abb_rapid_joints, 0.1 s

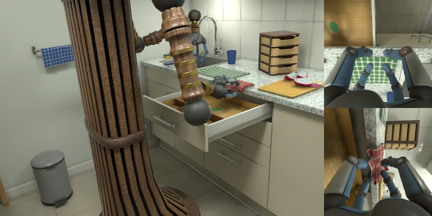R joints -85 -21 33 109 -66 -53 127, 626 -41 917, 98 1 -18, 13 -71 69, 31, tips 0 -27 178, 25 0 177, 0 24 177, -25 0 177. L joints 57 51 -73 108 55 -114 -8, 638 315 1028, 0 0 -100, -71 71 0, 50, tips 0 35 179, 35 0 179, 0 -35 179, -34 0 179. Torso joints 455. Base. Camera -528 -1170 1413, 47 81 -35, 84 -53 -8
T_ROB_R: MoveAbsJ [-84.5,-21.0,33.4,108.7,-65.5,-53.4,126.7], vmax, fine, tool0;
T_ROB_R: g_MoveTo 31.4;
T_ROB_R: Set_thumb [0.0,-26.8,177.7];
T_ROB_R: Set_index [24.9,-0.3,177.1];
T_ROB_R: Set_middle [0.0,24.2,177.4];
T_ROB_R: Set_ring [-24.5,0.1,177.4];
T_ROB_L: MoveAbsJ [57.3,51.5,-72.8,108.3,55.3,-114.3,-7.8], vmax, fine, tool0;
T_ROB_L: g_MoveTo 49.5;
T_ROB_L: Set_thumb [0.0,34.5,179.2];
T_ROB_L: Set_index [34.6,0.2,179.0];
T_ROB_L: Set_middle [0.1,-34.6,179.0];
T_ROB_L: Set_ring [-34.3,0.1,178.8];
Set_torso [454.7];
Set_base [0.0,0.0,0.0];

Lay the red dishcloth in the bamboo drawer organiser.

T_ROB_R: MoveAbsJ [-84.5,-21.0,33.4,109.0,-65.3,-53.5,126.3], vmax, fine, tool0;
T_ROB_R: g_MoveTo 9.8;
T_ROB_R: Set_thumb [0.0,-15.8,172.7];
T_ROB_R: Set_index [9.9,-0.3,170.1];
T_ROB_R: Set_middle [0.0,9.2,169.4];
T_ROB_R: Set_ring [-8.5,0.1,169.4];
T_ROB_L: Set_thumb [0.0,34.6,179.2];
T_ROB_L: Set_index [34.7,0.2,178.9];
T_ROB_L: Set_middle [0.1,-34.7,179.0];
T_ROB_L: Set_ring [-34.4,0.1,178.7];
